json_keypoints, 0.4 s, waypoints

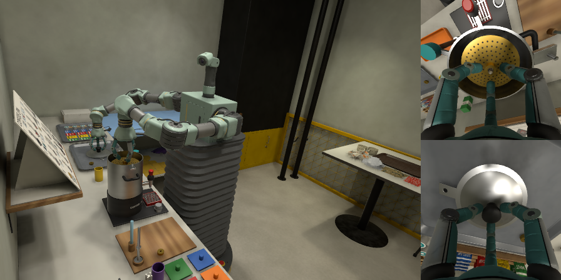R 395 -652 812, 0 0 -100, 25 97 0, 36, tips 0 -25 147, 23 14 146, -22 13 147. L 479 6 1044, -1 0 -100, -1 100 0, 37, tips 0 27 147, 22 -13 147, -23 -14 147. Base. Camera 909 1035 1573, -63 -69 -35, -77 63 12
{"right": {"points": [395.6, -652.4, 931.6, 388.2, -679.3, 811.6, 402.3, -625.5, 811.6], "thumb": [0.0, -24.6, 146.7], "index": [23.3, 13.6, 146.3], "middle": [-22.3, 13.0, 146.7]}, "left": {"points": [480.2, 5.9, 1164.2, 479.0, 34.9, 1044.3, 479.8, -22.4, 1044.1], "thumb": [0.0, 26.8, 146.9], "index": [22.5, -13.3, 146.6], "middle": [-23.3, -13.6, 146.8]}, "base": [0.0, 0.0, 0.000]}

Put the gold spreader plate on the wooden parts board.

{"right": {"points": [395.4, -652.3, 964.6, 386.4, -685.7, 844.6, 404.0, -619.0, 844.6], "thumb": [0.0, -32.4, 146.7], "index": [27.9, 16.4, 146.4], "middle": [-28.7, 15.8, 146.8]}, "left": {"points": [478.6, 6.2, 1146.0, 478.8, 35.1, 1026.1, 479.6, -21.9, 1025.9], "index": [22.5, -13.4, 146.6], "middle": [-23.4, -13.6, 146.7]}, "base": [0.0, -0.1, 0.000]}
